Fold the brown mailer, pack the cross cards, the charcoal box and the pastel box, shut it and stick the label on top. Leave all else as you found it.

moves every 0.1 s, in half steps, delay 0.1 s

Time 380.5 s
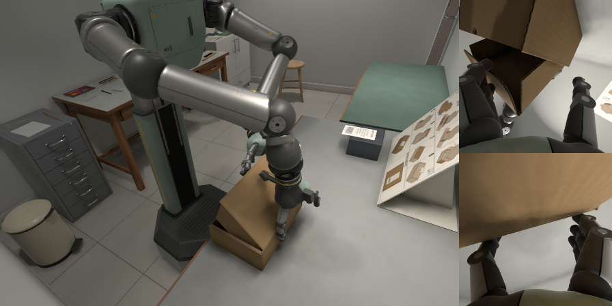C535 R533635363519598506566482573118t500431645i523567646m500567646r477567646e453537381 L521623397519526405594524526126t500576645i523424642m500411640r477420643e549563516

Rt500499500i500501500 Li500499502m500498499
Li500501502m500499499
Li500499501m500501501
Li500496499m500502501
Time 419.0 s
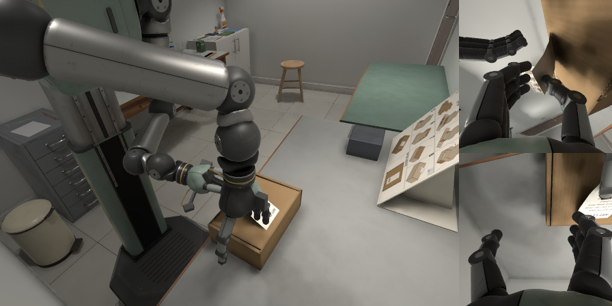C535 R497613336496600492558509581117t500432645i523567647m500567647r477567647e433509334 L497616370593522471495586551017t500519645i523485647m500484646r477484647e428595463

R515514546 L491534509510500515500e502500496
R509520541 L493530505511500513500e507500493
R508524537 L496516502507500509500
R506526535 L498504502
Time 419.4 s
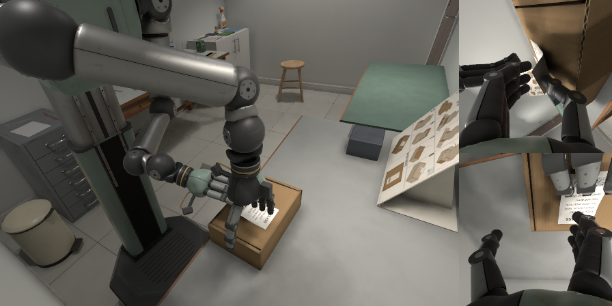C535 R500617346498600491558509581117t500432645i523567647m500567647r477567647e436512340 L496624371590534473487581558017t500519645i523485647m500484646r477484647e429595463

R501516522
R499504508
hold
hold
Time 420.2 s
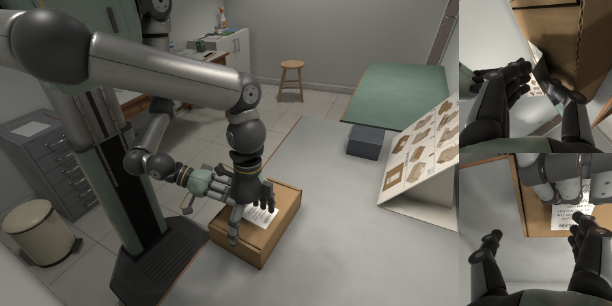C535 R501620349498600491558509581117t500432645i523567647m500567647r477567647e438515343 L496624371590535473486580558018t500519645i523485647m500484646r477484647e429595463

hold
Lt500499500
hold
hold
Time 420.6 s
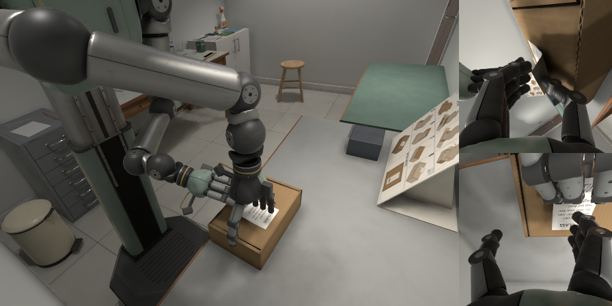C535 R501620349498600491558508581117t500432645i523567647m500567647r477567647e438514343 L496624371590535474486580558017t500519645i523485647m500484646r477484647e429595463

R496514504
R493528505
R493534505
R496528504
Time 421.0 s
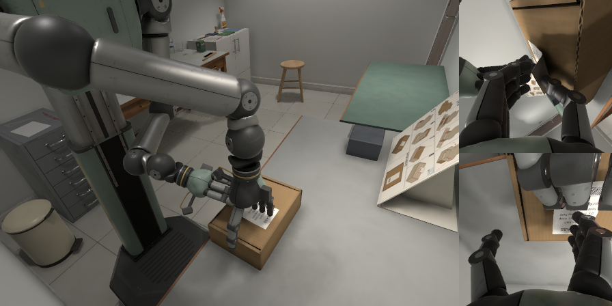C535 R500624349498600491558509581117t500432645i523567647m500567647r477567647e438517343 L496624371590535474486580558017t500518645i523485647m500484646r477484647e429595463

R496522504
R496518502
R498514502i500499500
R498510502
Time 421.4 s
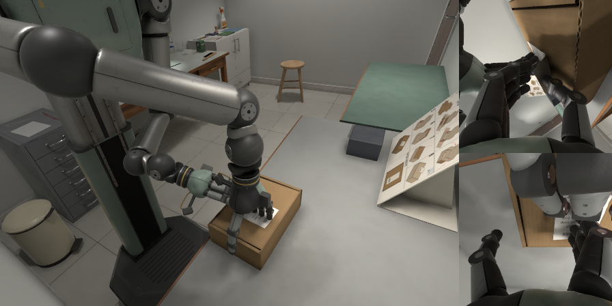C535 R500628350499600493557507582117t500432645i523569646m500567647r477567647e438520343 L496624371590535473486580558020t500522646i523485647m500484646r477484647e429595463

Lt500496498
Ri500498501m500501500
Rr500501499 Lt500495498
L493498505
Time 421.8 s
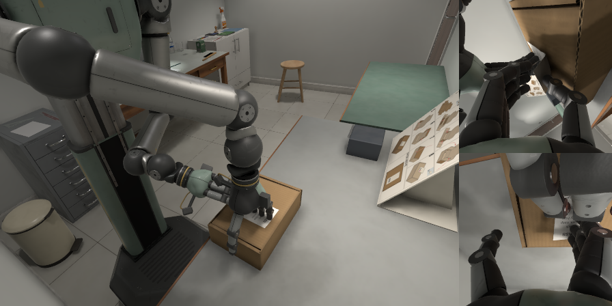C535 R500628350499600493557506582118t500432645i523569646m500567647r477567647e437520343 L496624371590535473486580558020t500521646i523485647m500484646r477484647e429595463

Ri500497501 L489496509t500494498
R498508502494502503500 L485496510
L482496514t500493497
L480496516t500492497
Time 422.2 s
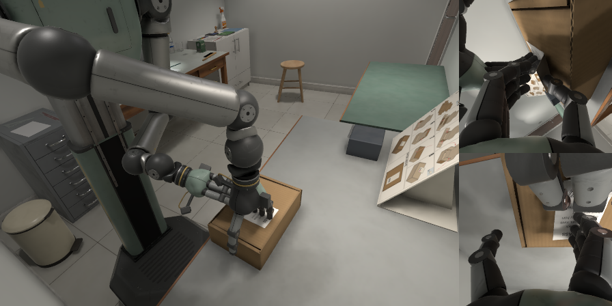C535 R500628350499600494557506582118t500432645i523568646m500568646r477568646e438520343 L494624372590535473486580558021t500522646i523485647m500484646r477484647e428595464

Ri500496502r500499501 L478496516t500491496e479498508
Rm500498501 Le479498504
Ri500495502 Lt500491496
Rm500497501 Lt500491496
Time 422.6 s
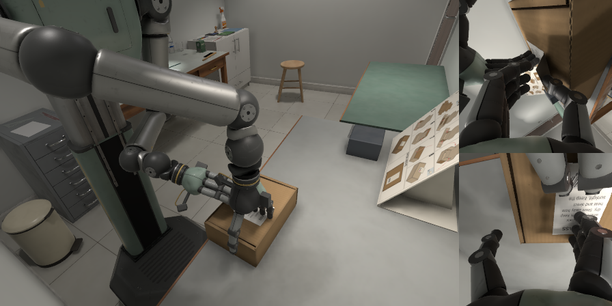C535 R500628350499600494557506582120t500431645i523570646m500570646r477568646e438520343 L492624374590535473486580558019t500521645i523485647m500484646r477484647e425595466

Ri500494502m500496501 Lt500491497
R496506498i500493502 Lt500491497
R496494500m500496501 Lt500491497
R494484503i500493502m500496501
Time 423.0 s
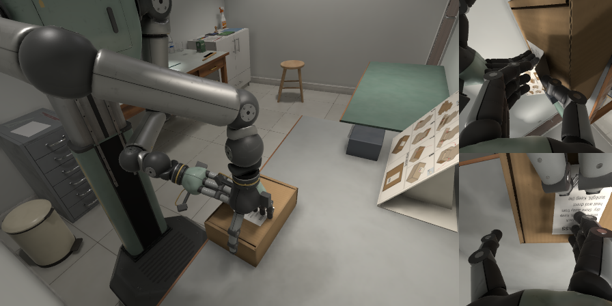C535 R500628350499600493557506582119t500431645i523569646m500569646r477568647e438520343 L492624375590535473486580558017t500518645i523485647m500484646r477484647e425595466

R486482513i500496501m500498500 Lt500497499
R480486518i500502499m500501500 Lt500503502
R476498515i500504499 Lt500505502
R481508512
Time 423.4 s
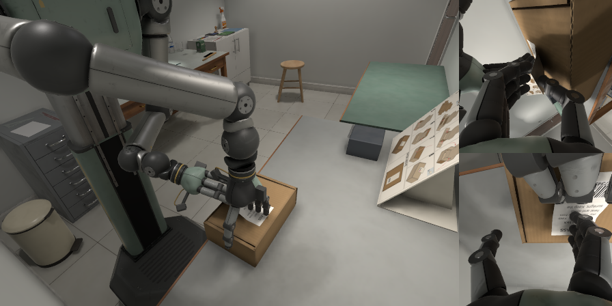C535 R497625352498600491558509581117t500431645i523564647m500566647r477567647e437518342 L491624374590535473486580558012t500514643i523485647m500484646r477484647e424595466

R489518507 Lt500503501
R496524504
R498516502
hold
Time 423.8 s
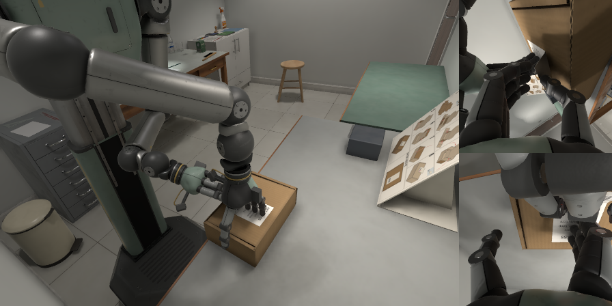C535 R496628353499600492558507581118t500431645i523567647m500567647r477567647e436519341 L491624375590535473486580558016t500517644i523485647m500484646r477484647e424595466

hold
hold
L498496504
L493492507
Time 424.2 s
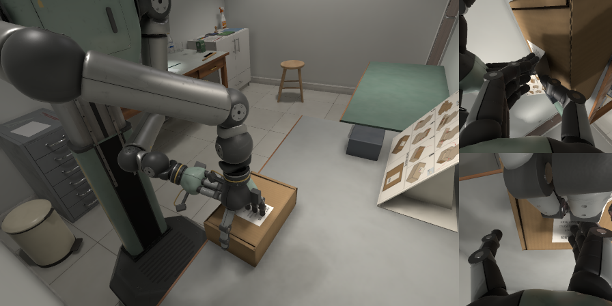C535 R496628353499600493558506581118t500431645i523567647m500568647r477568647e435520339 L491624374590535473486580558016t500517645i523485647m500484646r477484647e424595466

L491492509
Rr500500499 L491492507
L495496506
Ri500501500
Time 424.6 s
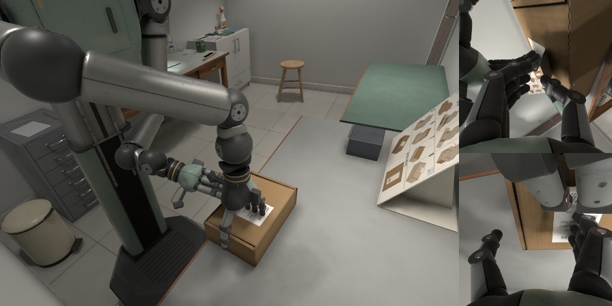C535 R496628353499600493558506581118t500432645i523567647m500567647r477567646e435520339 L489622376590535473486580558016t500517645i523485647m500484646r477484647e423595467

hold
Rr500500501
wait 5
L493498507
L486498517e481498512
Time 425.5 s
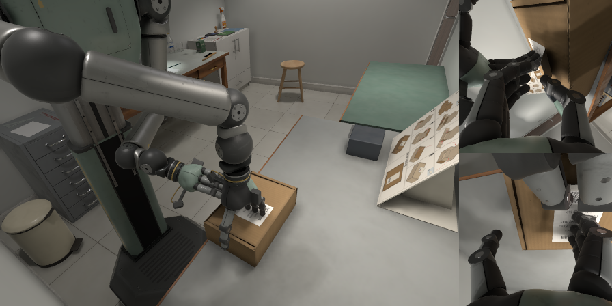C535 R496628353499600493558506581118t500431645i523567647m500568647r477568647e435520339 L489622376590535473486580558016t500517645i523485647m500484646r477484647e423595467

Rr500499500 L481498522e476498519
L479498522e474498519
L488498517e481498512
Rm500499500
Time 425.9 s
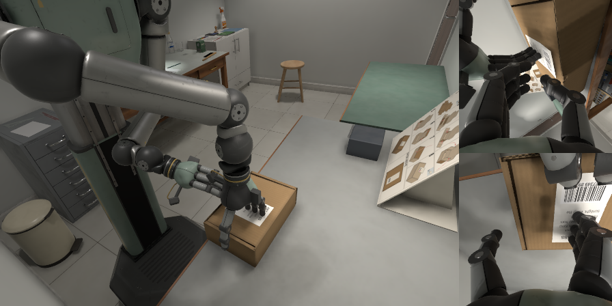C535 R496628353499600493558506581118t500431645i523567647m500568647r477568647e435520339 L485622379590535473486580558016t500517645i523485647m500484646r477484647e419594471

L502498502
hold
L499496506t500502500i500497500m500498500r500498499
L495486530t500506500i500494500m500495500r500495499e477496526
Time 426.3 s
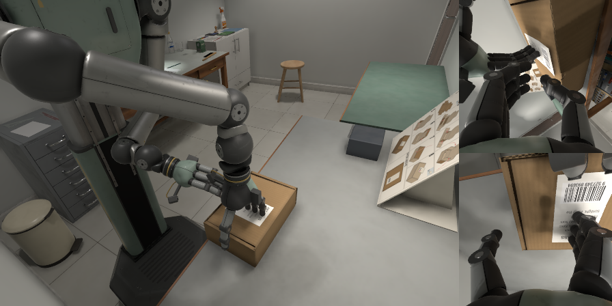C535 R496628353499600494558506581118t500431645i523567646m500567646r477567647e436520339 L485622380590535473486580558016t500517645i523485647m500484646r477484647e418594472

R498508504 L493474558t500509500i500491500m500492500r500491500e453490555
R495488507 L501468577494502503500t500511500i500489500m500490500r500489500e445484580
R486470513e506474505 L517468584485504506500t500512500i500488500m500488500r500488500e463482596
R467470526496500504500 L530470590479506510500t500512500i500488500m500488500r500488500
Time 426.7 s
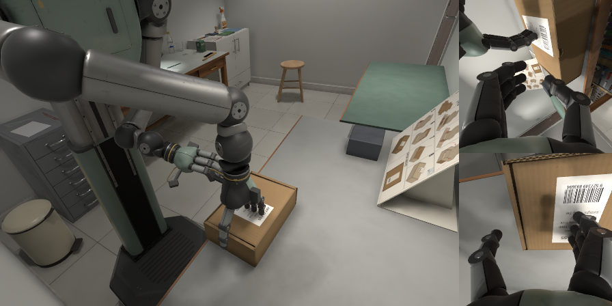C535 R495627354499600492558507581118t500431645i523568646m500567646r477567647e436519339 L485617393589536472485582556034t500526645i523475647m500475646r477474646e409592483

R445486538500502504500i500499500m500501500 L540470593477506511500t500513500i500488500m500488500r500488500
R456508531 L542470589474508513500t500513500i500488500m500488500r500489500
R476524515 L542472589474508513500t500513500i500488500m500488500r500488500
R491528505 L542472589474508513500t500511500i500490500m500490500r500490500
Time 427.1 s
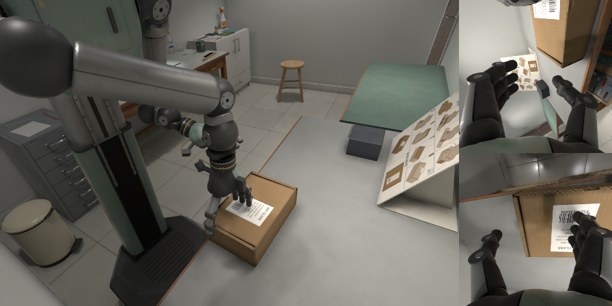C535 R487626360497600492558509581119t500431645i523567647m500568646r477567647e434516336 L493610412584538460479589541062t500540645i523460647m500461647r477461646e414588509

R498524502m500499500 L542472589474508513500i500494500
L542472589474508513500
R496508500r500501500 L539474583476508513500
R498488502 L523484547485504508500
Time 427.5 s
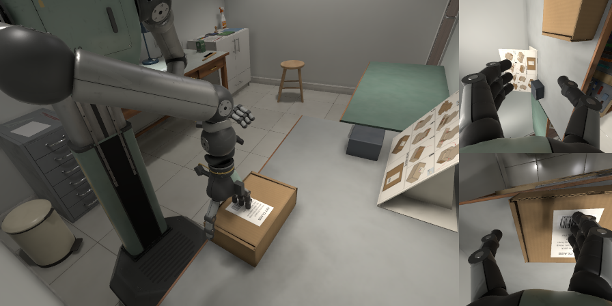C535 R486628360498600493558507581118t500431645i523567646m500568646r477567646e433519335 L503604432577538449472592526078t500549645i523453647m500453646r477453646e433571539

R501470506 L506494515
R510470515 L498498500
R513486524
R512508521 L496498502500500500500
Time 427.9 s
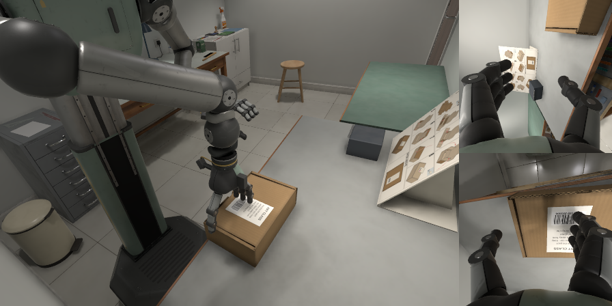C535 R488624363497600492558508581118t500431645i523567646m500567646r477568646e434517337 L505603435575537446469593522078t500549645i523453647m500453646r477453646e441561547

R505522513
R500526504
R498524498
hold
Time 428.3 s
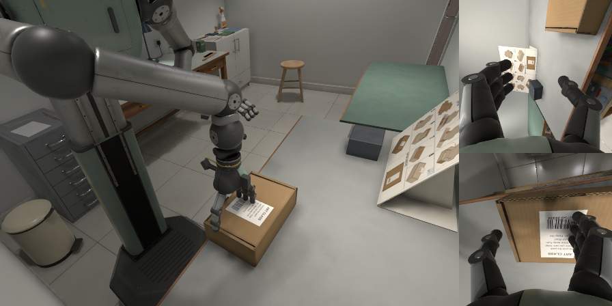C535 R490628365497600492558509581118t500431645i523567646m500567646r477568646e436520341 L505603436575538446469593522078t500549645i523453647m500453646r477453646e442561548

R496508498
R500488496r500499501e511486511
R509468489498500504500m500499501r500498501
R537466472
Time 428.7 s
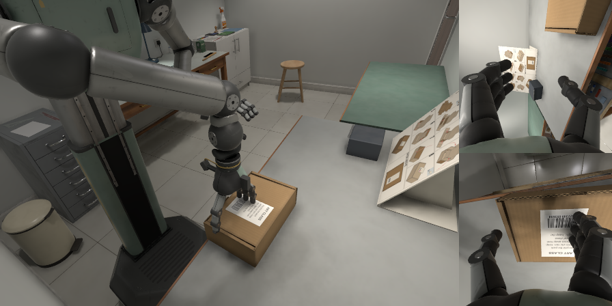C535 R490627364497600493558508581118t500431645i523568646m500567646r477568646e436519340 L505603435575538446469593522078t500549645i523453647m500453646r477453646e442561547

R556484454500500502500r500499500
R544506463
R520522482
R505528494r500501500
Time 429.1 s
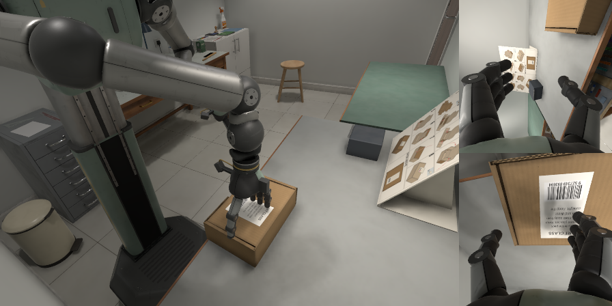C535 R500625357495600493558509581118t500431645i523568646m500567647r477567647e440518346 L505603436575538446469593522078t500549645i523453647m500453646r477453646e442561548

R498522498
R496514498
R494510497
R494490497
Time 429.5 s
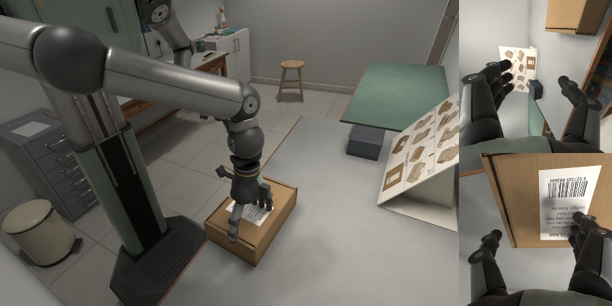C535 R501628357497600493558507581119t500431645i523568646m500568647r477568646e440521347 L504603436575537446469593522078t500549645i523453647m500453646r477453646e441561547

R489470491m500499500
R472468467r500499500 L498498500
R456484447
R461508455
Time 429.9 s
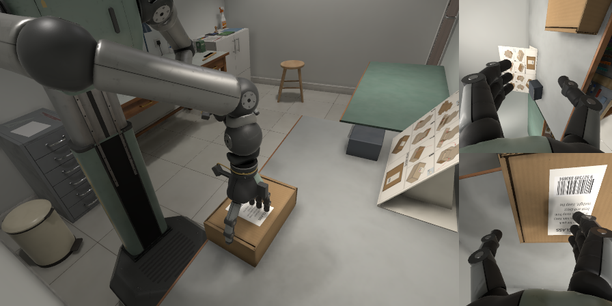C535 R497624352496600492558509581118t500431645i523568646m500567647r477567647e438517343 L505603436575538446469593522078t500549645i523453647m500453646r477453646e442561547

R480522480
R494526495
R500522502
R498514502
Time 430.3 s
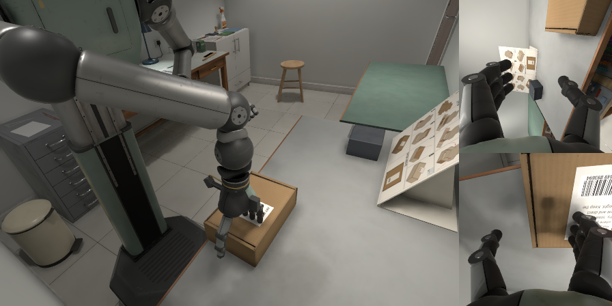C535 R494628348496600493558508581118t500431645i523568646m500567647r477567646e435519338 L505603435575538446469593522078t500549645i523453647m500453646r477453646e442561547

R494510499
R492490503e507486507
R485470510
R460468532
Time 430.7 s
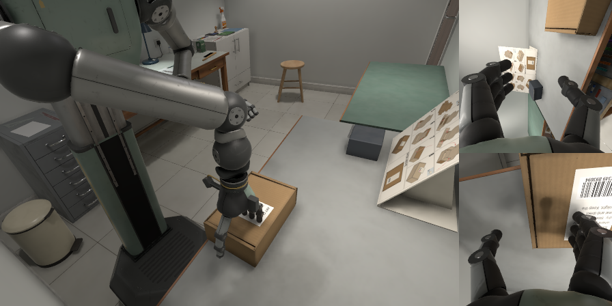C535 R493627348497600493558508581118t500431645i523568646m500568646r477567646e434518337 L505604435575538446469593522078t500549645i523453647m500453646r477453646e442561547

R434486547498500500500
R444510536498500500500
R474524515
R491528505
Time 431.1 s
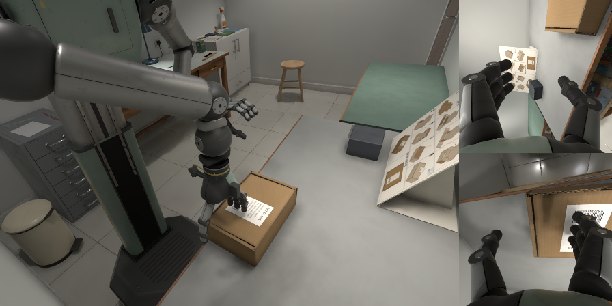C535 R483626355497600492558509581118t500431645i523568646m500568646r477567646e430515331 L504603436575538446469593522078t500549645i523453647m500453646r477453646e442561548

R498524502
hold
R496512500
hold
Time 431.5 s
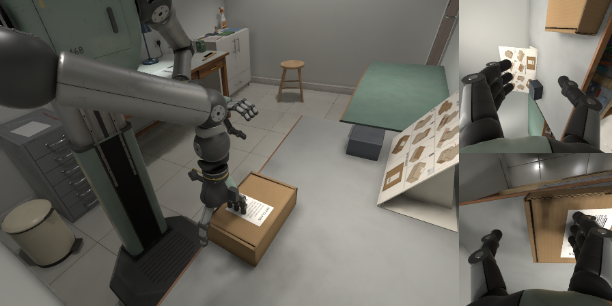C535 R483628356498600493558507581118t500431645i523568646m500567646r477567646e430518331 L505603436575538446469593522078t500549645i523453647m500453646r477453646e442561547

hold
hold
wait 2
Rr500501501 L498498498
Ri500499501
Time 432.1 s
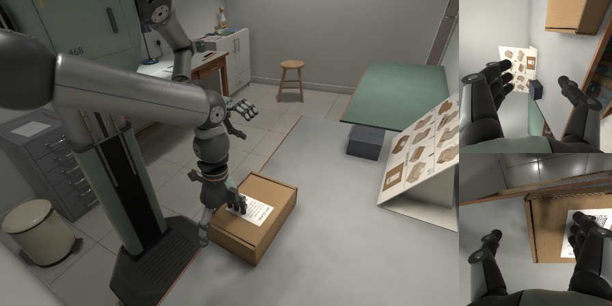C535 R483629356498600493558506581118t500431645i523568646m500567646r477567646e430518331 L505603436575538446469593522078t500549645i523453647m500453646r477453646e442561547

hold
hold
R498482500
R498454500
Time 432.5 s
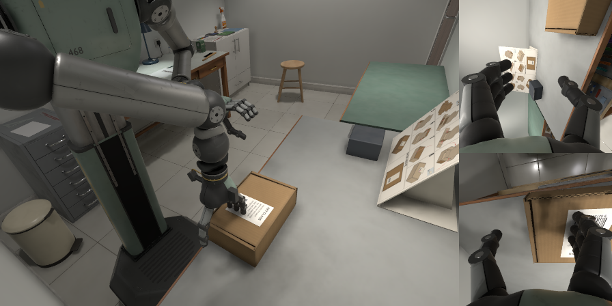C535 R483628356499600493558506581118t500431645i523568647m500568646r477567647e429518330 L505603435575538446469593522078t500549645i523453647m500453646r477453646e442562547

R499432492
R496422481i500500499e493448487
R495418469r500499499e486444482
R496420465e485436486 L494498499
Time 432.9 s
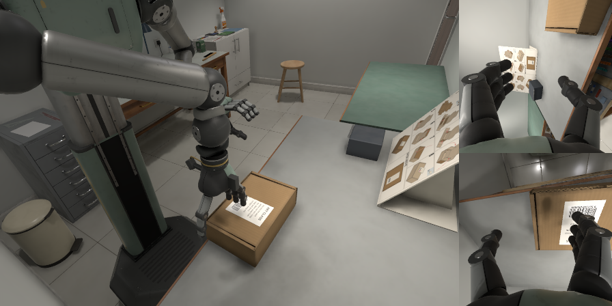C535 R483614353497600492558509581118t500431645i523566647m500568646r477568647e428507328 L505603435575538446469593522078t500549645i523453647m500453646r477453646e441561547

R498418462i500501500e485424492
R498424464
R497452477
hold
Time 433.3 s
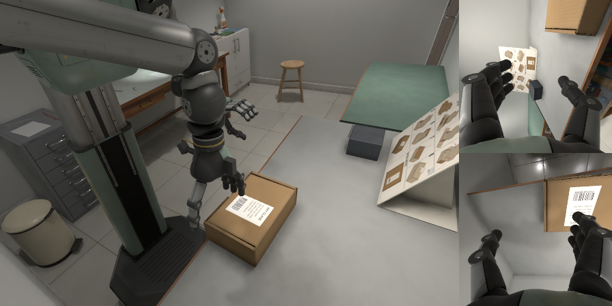C535 R483599346496600492558509581118t500431645i523567646m500568646r477567646e425496326 L505603435575538446469593522078t500549645i523453647m500453646r477453646e441561547

hold
R498500500
hold
hold
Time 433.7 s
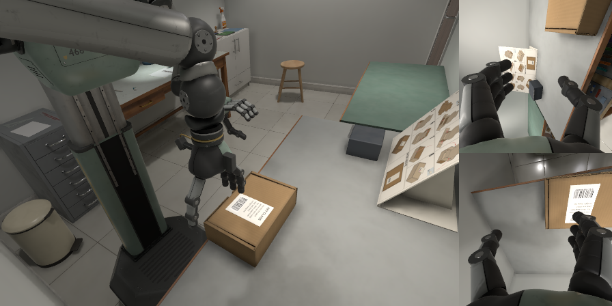C535 R483597345496600492558509581118t500431645i523568647m500568646r477567646e424495326 L505603435575538446469593522078t500549645i523453647m500453646r477453646e441561547

R496500500
hold
hold
hold
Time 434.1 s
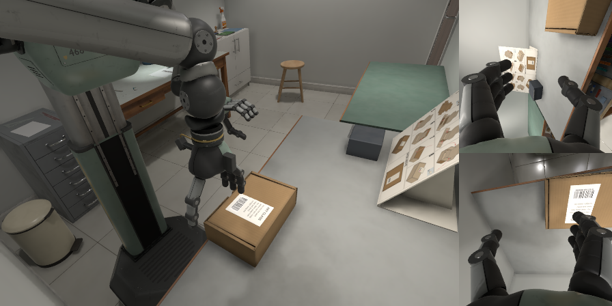C535 R483597345496600492558509581118t500431645i523568647m500568646r477567646e424495326 L505603435575538446469593522078t500549645i523453647m500453646r477453646e441561547

hold
hold
hold
hold
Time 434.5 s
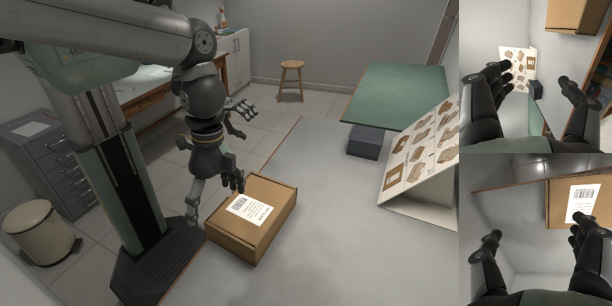C535 R483597345496600492558509581118t500431645i523568647m500568646r477567646e424495326 L505603435575538446469593522078t500549645i523453647m500453646r477453646e441561547

done
